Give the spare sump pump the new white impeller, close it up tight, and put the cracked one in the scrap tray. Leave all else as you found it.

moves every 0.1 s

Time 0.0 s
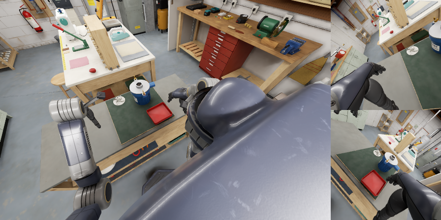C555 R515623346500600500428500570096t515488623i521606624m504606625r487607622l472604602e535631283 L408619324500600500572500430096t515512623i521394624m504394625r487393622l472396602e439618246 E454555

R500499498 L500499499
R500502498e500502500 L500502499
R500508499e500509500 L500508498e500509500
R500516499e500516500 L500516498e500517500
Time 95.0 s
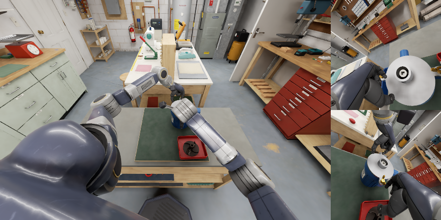C546 R525621348500600500543500590031t515514624i515578625m506544574r490541566l479539559e567601275 L520621396500600500409500459031t515486624i515422625m506457574r490460566l478461560e436582338 E531546

Ri500501500 Li500499500
hold
R499499498
R499499498
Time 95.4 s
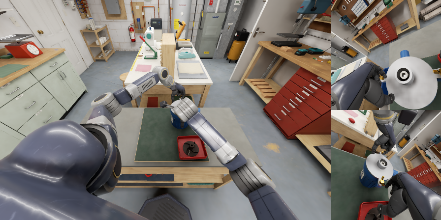C546 R525621349500600500543500590032t515514624i515579625m506544574r490541566l479539559e567601275 L520621396500600500409500459032t515485624i515421625m506457574r490460566l478461560e437581338 E531546

hold
hold
hold
hold
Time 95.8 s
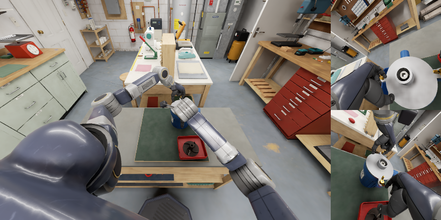C546 R525621349500600500543500590032t515514624i515579625m506544574r490541566l479539559e567601275 L520621396500600500409500459032t515485624i515421625m506457574r490460566l478461560e437581338 E531546

R489499501 L493499508
R478499504 L486499517
R474499506 L485499521
R477499506i501501500 L487499520i499498500
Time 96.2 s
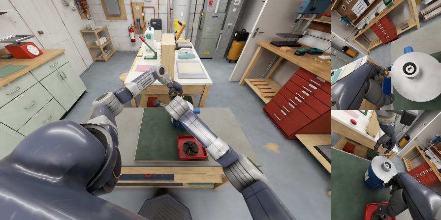C546 R517621351500600500544500590032t515514624i514578625m506544574r490541566l479539559e561599278 L515621403500600500409500459031t515485624i516423625m506457574r490460566l478461560e438581339 E531546

R490500499 L492499507i498498500
R506500494 L500500492i498497500
R512500503 L513499495i499500500
R512499518 L522498506
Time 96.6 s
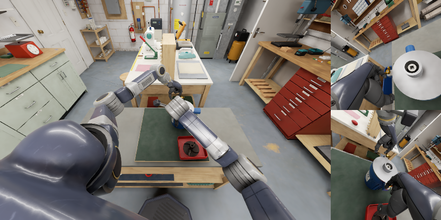C546 R519621352500600500543500590030t515514624i516576625m506544574r490541566l479539559e561599278 L518621404500600500409500459030t515485624i515424625m506457574r490460566l478461560e439581339 E531546

R511499524i499503500 L525499512i501499500
R509500521 L521500511i501495500e524491508
R501501508i499507500 L506500505i500493500
R495500493 L492499498i500494500
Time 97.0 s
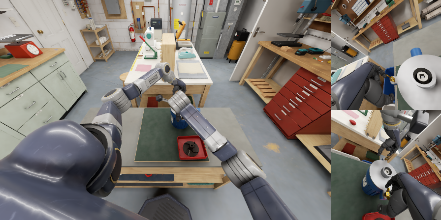C546 R520621358500600499543501590033t515514624i515580625m506544574r490541566l479539559e559596279 L522622407500600500409500459032t515485624i515420625m506457574r490460566l478461560e446578341 E531546

R503498487e508503497 L496498487i500499500
R517498488i500499500 L508498477i500501500
R525499490 L515499475
R524499491i499496500 L514500478i501503500
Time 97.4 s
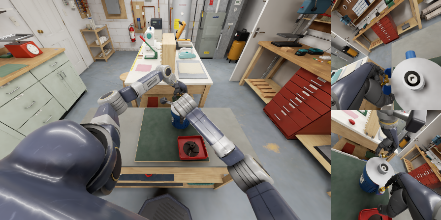C546 R526621354500600500543500590033t515514624i516582625m506544574r490541566l479539559e565598276 L525621400500600500409500458033t515485624i514418625m506457574r490460566l478461560e443580340 E531546

R511499499i499496500 L509499492
R495499505 L500499506
R488499496i500499500 L489499502
R490500481 L481500491e483502495
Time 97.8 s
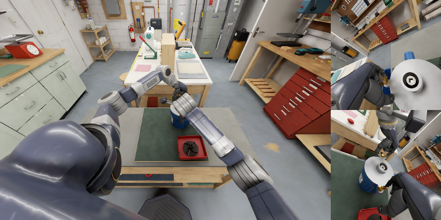C546 R525621354500600500543500590034t515514624i515582625m506544574r490541566l479539559e564598277 L523621400500600500409500459033t515486624i515418625m506457574r490460566l478461560e442580339 E531546

R491500473i500499500 L477499485i500501500e476503492
R492499474i501495500 L478499485i500505500
R500500488i501493500 L492499491i500507500
R505500503i501493500 L507499499i500506500
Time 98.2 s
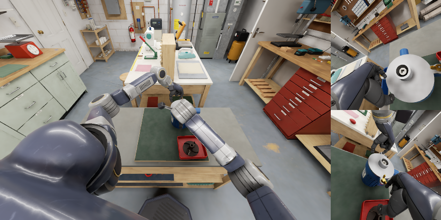C546 R524621347500600500543500590032t515514624i515578625m506544574r490541566l479539559e566602275 L518621396500600500409500459032t515486624i515421625m506457574r490460566l478461560e435582338 E531546

R497500509i500498500 L505500509i500501500
R484500508i500501500 L493500518i500499500
R476499508e484489510 L486500522
R477499507i501503500e486489509 L486499520i499496500
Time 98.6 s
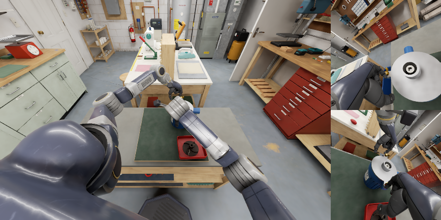C546 R517621351500600500544500590031t515514624i514577625m506544574r490541566l479539559e561599278 L515622403500600500409500459031t515486624i516423625m506457574r490460566l478461560e438581339 E531546

R490499499i501503501 L491499506
R505500493 L501500491i499497500
R512500503i500501500 L513499495
R512499518 L522498507i500501500
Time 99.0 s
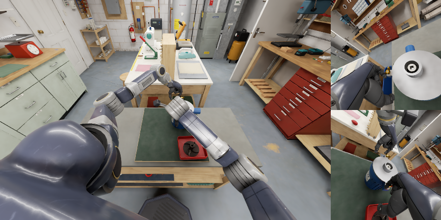C546 R519621353500600500543500590030t515514624i516576625m506544574r490541566l479539559e562599278 L517622404500600500409500458031t515485624i515423625m506457574r490460566l478461560e439581339 E531546

R511499524 L524499512
R508500521 L521500511i500495501
R500500508i499507500 L506500506i500493501
R495500493i499505500 L493499498i500494500e493498499
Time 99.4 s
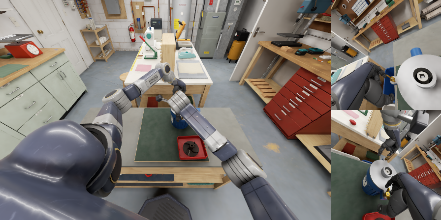C546 R519622358500600499543501590033t515514624i515580625m506544574r490541566l479539559e559595279 L522622407500600500409500459032t515485624i515420626m506457574r490460566l478461560e447579341 E531546

R504498487i499502500 L496498486i500499500
R518498488i500499500 L508497477i500501500
R525499490i500498500 L514499475
R524499491i499496500 L514500478i501503500
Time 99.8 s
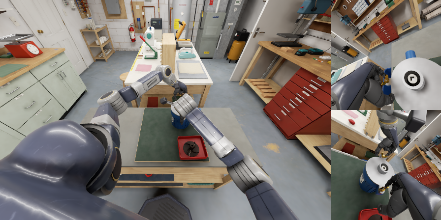C546 R527621354500600500543500590033t515514624i516581625m506544574r490541566l479539559e565599276 L525622400500600500409500458033t515485624i514418626m506457574r490460566l478461560e443580340 E531546

R510499498i499497500 L509499492i502504500
R495499504i499496500 L501499506
R488500496i500499500e496497503 L489499502i500501500
R490500482e503504497 L480500491
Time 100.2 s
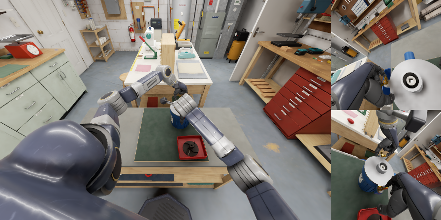C546 R525621353500600500543500590034t515514624i514582625m506544574r490541566l479539559e564599276 L523622400500600500409500459033t515486624i515418626m506457574r490460566l478461560e442580340 E531546

R491500473i501498500 L477499485
R491498473i501495500 L477498485e478502492
R493496481i501488500 L483496490i500510500
R495492492500498500500t500504500i501498500 L492492496500498501500t500496500i500501500
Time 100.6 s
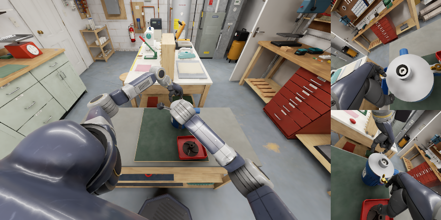C546 R522620346500600500543500590032t515514624i515580625m506544574r490541566l479539559e565602275 L516620396500600500409500458033t515486624i515420626m506457574r490460566l478461560e433581337 E531546

R499490500500493500500t500511500i501506500 L500490501500493500500t500488500i500495500
R502490505500488500500 L505490503500488500500t500489500
R505492508500482500500t500510500i500504500 L509492504500482500500t500490500
R504495509500476501500t500503500i500499500 L510495505500476500500t500500499i500501500
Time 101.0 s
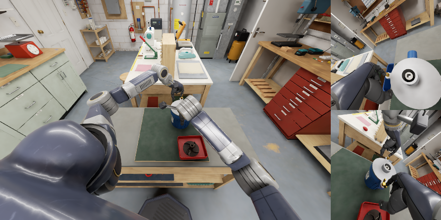C546 R523617348500600500522500597025t515526624i515588625m506544574r490541566l479539559e569600275 L518617397500600500420500440024t515473624i515412626m506457574r490460566l478461560e434579337 E531546

R503498509500473501500t500501499i500493500m500500499r500500499 L510498505500473500500t500499499i500507500m500500499r500500499l500499499
R503499510500472500500t500501500i500497500m499500500r500499500 L510498505500472500500t500499500i500502500m499500500r500499500e513490507
R503499511501472500500t500502500i500491500 L510498505500472500500t500499501i500508500r500499500
R503499511501473500500i500488500m500500501r500500501 L510499506500472500500t500499501i500511500m500500501r500500501l501500500
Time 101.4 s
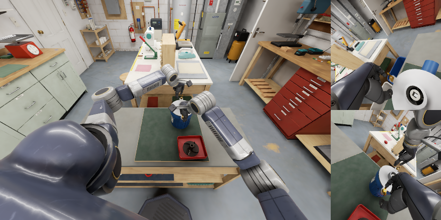C546 R524617354500600500481500598019t515527624i515580626m506544574r490540566l479539559e574599273 L522617401500600500452500413021t515473624i515419626m506457574r490459566l478460559e439575340 E531546

R503498510500473500500t500502500 L510499506501472500500t500498500
R503498510500472501500t500503500i500488500 L510498506501472500500t500496500i500513500
R504499510501473501500i500489500e504488506 L509498505500473500500t500499500i500505500e531491507
R503499509501476500500i500494500 L509498505500475500500t500494499i500506499m500500499r500500499e532490506
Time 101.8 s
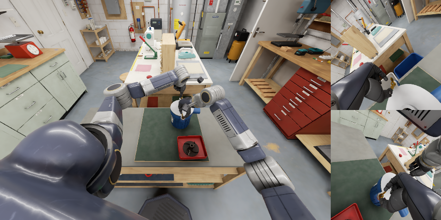C546 R525616359500600500444500583009t515530624i515565626m506544574r490540566l479539559e576595275 L526617404500600500491500400012t515471625i515432626m506457574r490460567l479461559e450572343 E531546

R502499506501481500500t500500499 L507498503500481500500t500498500i500505500m500499500
R501499503501487500500t500505499i500495499m500500499r500500499 L504499501500488500500t500499499i500504499m500500499
Rt500501500i500498500m500500499r499500500 L501499500t500495498i500508498m500500498r500500498l500500499
Rt500502500i500496499r500500499 Lt499500500i500502500m500500501r500500501l500501500
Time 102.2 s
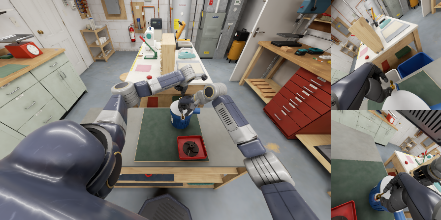C546 R525616360500600500431500573005t515533624i516562625m506544574r490540566l479539559e575592277 L528617405500600500506500400004t515466623i516439624m506456573r490460565l479461559e457571344 E531546

R500499498500500500500t500497501i500501500m500500501r500500501 Lt500496499i500505499m500500499r500500499l500500499
Rt500499500m500500501r501500500 Lt501494499i501507498m500500497r500500497l500500498
Rr500500501 Lt500503501i500498501m500500501r500500501l500500501
Lt500501500i500500501m500500501r500500501l500500501
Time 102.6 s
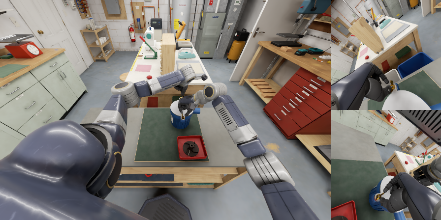C546 R525616360500600500431500573006t515532624i516562625m506544574r490540566l479539559e575592277 L528617405500600500506500400002t515465623i516441625m506457573r490460565l479461558e457571344 E531546

L500499498500499500500t499505502i499495502m500500502r500500502l500500502
L500499498m500500501
Rr500500499
R500499498500499500500 Lt500501500
R500500498500495500500 L500500499500497500500
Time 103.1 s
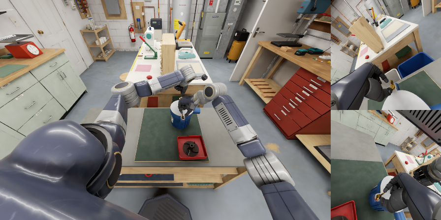C546 R525616360500600500431500572006t515532624i516562625m506544574r490540566l479539559e575592277 L528617405500600500507500400006t515468625i515438626m506457574r490460566l479461560e457571344 E531546

R500501498500491500500 L500502498500492500500
R500503498500487501500 L500504498500488500500
R500505498500485501500 L500505498500488500500
R500508498500489500500 L500508498501492500500
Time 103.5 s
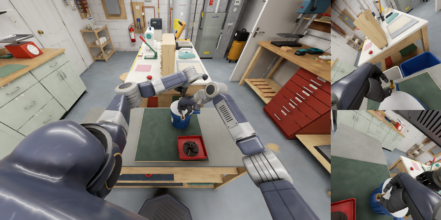C546 R525618360499600500419500559006t515532624i516562625m506544574r490540566l479539559e573591278 L527618405500600500521500402006t515469624i515438626m506457574r490460566l479461560e461572344 E531546

R500510498500494500500 L501510498500496500500
R500510498 L500508498
R500507498 L500505498
L500503498
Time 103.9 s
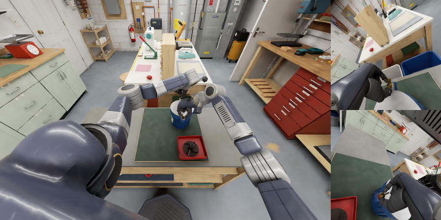C546 R525622360499600499416500554006t515532624i516562625m506544574r490540566l479539559e573592278 L527622405500600500525500403006t515469624i515438626m506457574r490460566l479461560e462574344 E531546

hold
hold
hold
R500499498501511500500 L500499498501512500500e490498501
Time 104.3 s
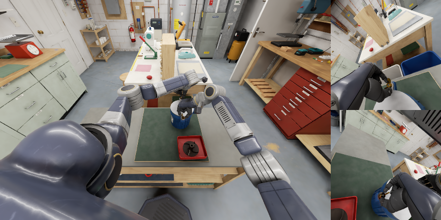C546 R525622360499600500417500556006t515532624i516562625m506544574r490540566l479539559e573592278 L527623405500600500523500403007t515469624i515438626m506457574r490460566l479461560e462574343 E531546

R500499498501521500500 L501499498501524500500
R500499498500525500500 L499498499500528500500
R500499498500526500500 L500498498500529500500
R500499499500526500500t501504499i500495499m500500499r500500499 L500499498500529500500i500501499
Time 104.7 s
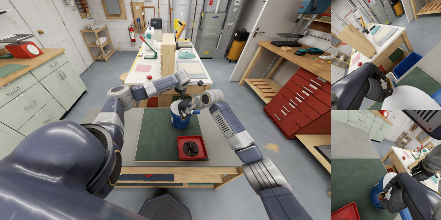C546 R525622360500600500444499583008t512530624i516563625m506544574r490540566l479539559e575597275 L527623405500600500481500402008t517469625i515436626m506456574r490460566l479461560e452575343 E531546

R500500499500526500500t503509498i501491497m500500497r500500497l500500498e500503498 L501499499500528500500e484503497
R501500498500526500500t504511497i501489496l501500497 L501499499500528500500t496499500
R501499498500526500500t505511497i501490497m500500497r500500497 L501498498500529500500
R501499498499526500500m500500497r500500497l501501497 L501498498500529500500t495499499i501503499
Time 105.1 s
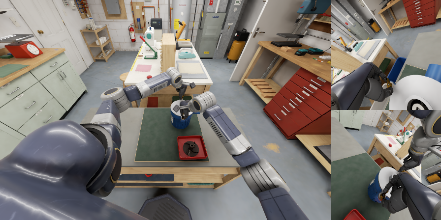C546 R525622360500600500479500598006t510532623i516561625m506544571r490540562l479539556e574598274 L527623405499600499442499418008t519469625i515436626m506456574r490460566l479461560e446576342 E531546

R501499498499526500500m500500497r500500497 L501499498501529500500t494499499
R502499498500527500500 L501499498501529499500t493499499
R502500498500527499500m500500497r500500497l500500498 L501498497500529500500t494498499e507501501
R502500498500527499500 L501498497500530500500t495494498i501506498m500500499r500500499l500500499
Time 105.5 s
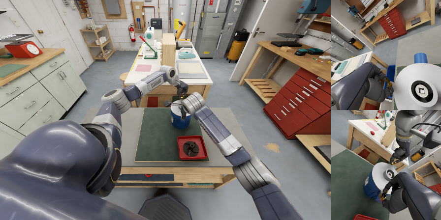C546 R525622360500600500517500598006t508532623i517561625m506544568r490540559l479540554e569598275 L527623405500600500414499449008t521469624i515435626m507456574r490460566l479461560e447578341 E531546

R502500498500525500500 L502498497500528500500t496490497i502511497m500500497r500500497l501500497
R503499497499516500500m500500497r500501498l500501498 L502498496501518500500t495489497i502513497
R503499497 L502498495501508500500m500500497r500500497l501499497
Lm500500497r500500497l501500498
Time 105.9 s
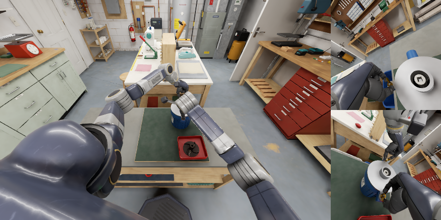C546 R525622360499600501535500594005t506532623i517560625m506544564r491541557l479540551e565597277 L528623405500600500405501468006t524467624i515436626m507456571r490460562l479460556e451578341 E531546

Rm500501498r499501499l500501499 Lm500500497r500500497l500500498
R501499497500500500500 L501498497500500500500m500500497r500500497l500500498
hold
Rt510510499i500491497r500502499l500501500 Lt493489497m500500497r500499497l500499498
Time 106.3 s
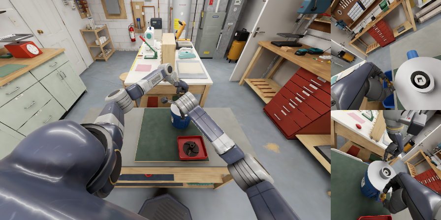C546 R525622360499600501534499594006t506532623i517561625m506545563r490542556l478541551e565598277 L527623405501600500406501467006t524468624i515437626m507456568r491460559l479460554e450579341 E531546

hold
Ri500491497 Lt494490497
R502499497499498499500t510507499i500493498m500500502r500500502l500499501 L502498496500499501500t493492498i501510497r500500501
R503499497499494499500t509502500i499499499m500499506r500497503l501498504 L502498495500494501500t492498500i501504499m500500502l501501504
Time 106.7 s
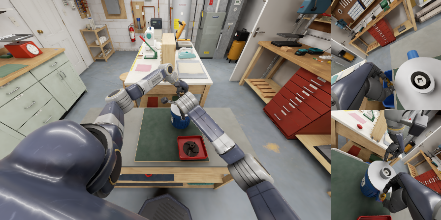C546 R525622360500600501531499595006t507532623i517561625m506545564r490543557l478541551e565598277 L528623405500600500407500464006t524468624i515437626m507456566r491459558l479459553e450579341 E531546

R503499497499487500500t509497501i499503500m500497508r500498508l501499505 L502498494500486500500t492503500i500500499m499500507r500501506l500501504
R503498497499479500500t508497501i498504500m500499509r500499505l501498507 L502497495500479500500t492503500i500499500
R502496498500476500500t508497501i498504501r500500503 L502495496500478500500t492503500i500499500l500500502
R502492498500478500500t507497501m500500502r500500502 L501491497500479500500t493503500m500500502r500500502l500500502
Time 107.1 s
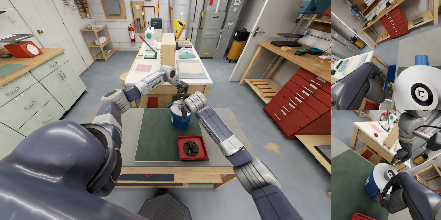C546 R525622360500600500502500600010t514529624i516565626m507543574r490541563l479539559e569599275 L528622405501600500421500439011t515471624i515434626m506456572r491460563l479460557e446579341 E531546

R502486496500485500500i497502500m500501501r500500502 L497486498500485501500m500500502r499500502e496488502
R503480494501492501500t503498500i498502499r500500502l500500501 L493481500501492501500t498503500i500499500l500500502e495486502
R508479484t499491500i498510499r500500502 L483480502t502510500i500491499e490490500
R514480473500499500500t497483499i499518499 L472481504500499500500t502518500i500482500r500499501
